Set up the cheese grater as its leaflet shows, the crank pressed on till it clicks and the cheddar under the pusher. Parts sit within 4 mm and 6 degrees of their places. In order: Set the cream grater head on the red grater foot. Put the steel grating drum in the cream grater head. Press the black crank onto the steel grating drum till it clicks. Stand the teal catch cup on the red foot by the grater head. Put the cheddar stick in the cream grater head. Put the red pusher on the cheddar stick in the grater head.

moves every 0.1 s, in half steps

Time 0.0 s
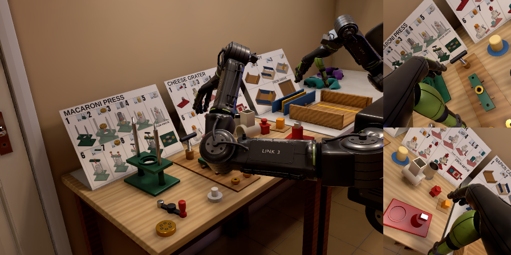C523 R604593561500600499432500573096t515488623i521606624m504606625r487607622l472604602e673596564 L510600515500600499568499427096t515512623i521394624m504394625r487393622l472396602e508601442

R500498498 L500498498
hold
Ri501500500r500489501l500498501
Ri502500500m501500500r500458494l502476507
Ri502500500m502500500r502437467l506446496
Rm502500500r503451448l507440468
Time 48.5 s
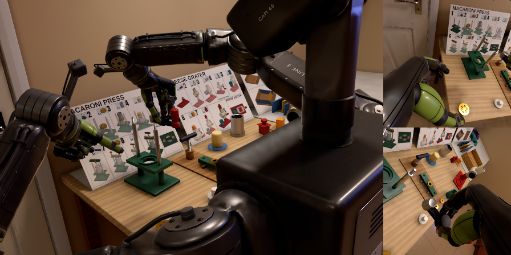C523 R470585472518598490546501589019t516528624i523561625m505562625r490543556l478542550e527541446 L441582419553570548575486436084t515503624i524404625m506403625r490460566l478461559e416591322

B504485496
B505477493
B507470490
B509463488
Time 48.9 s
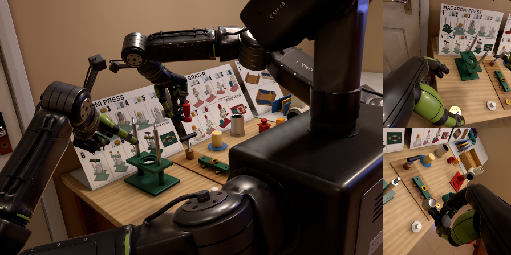C523 R480585483517598489548501588019t516528624i523561625m505562625r490543556l478542550e535541454 L450581431554570546574486434084t515503624i524404625m506403625r490460566l478461559e421591332

R504498499 B510456486
B511450484
B513445483
B514441481
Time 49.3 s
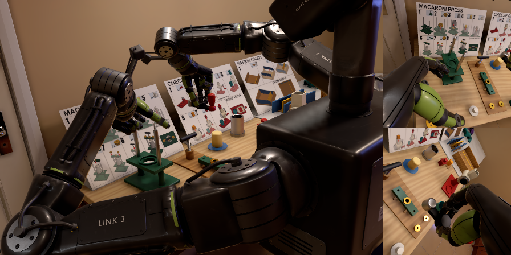C523 R500585504517598489552501585019t516528624i523561625m505562625r490543556l478542550e552541472 L467581454557570544571486431084t515503624i524404625m506403625r490460566l478461559e433591355

Rt501534486 B514437480
B514434479
B515432478
B515431478
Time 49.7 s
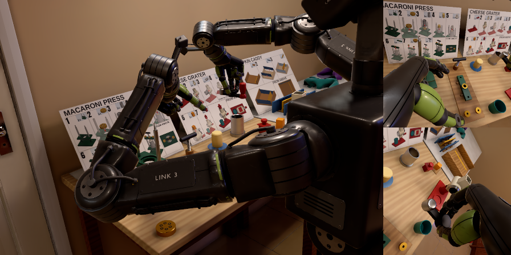C523 R528585530516598487558501582019t515528624i523561625m505563625r490543556l478542550e577541494 L492582482559570540566486426084t515503624i524404625m506403625r490460566l478461559e450591385

B516430478
B515431478
B515433479
B514436480
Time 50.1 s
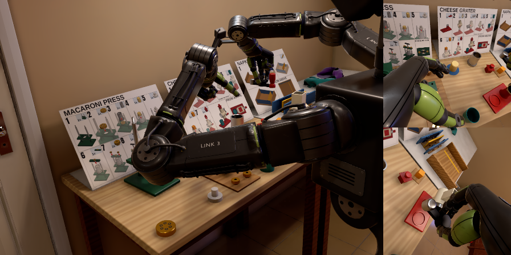C523 R558585555515598486563501578019t515528624i523561625m505563625r490543556l478542550e604541516 L519582510562570536561486422084t515503624i524404625m506403625r490460566l478461559e471591416

B514439481
B513443482
B512448483
B510454485
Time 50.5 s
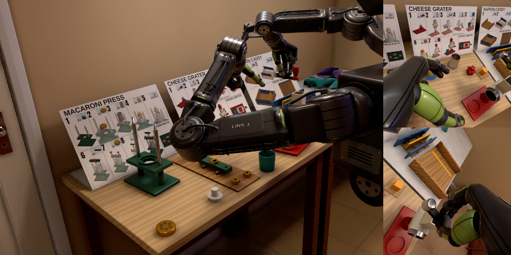C523 R583585574514598485567501574019t515528624i523561625m505563625r490543556l478542550e629541533 L542582531564570532557486419084t515503624i524404625m506403625r490460566l478461559e490591440

B509460487
B508467490
B506474492
B504482494
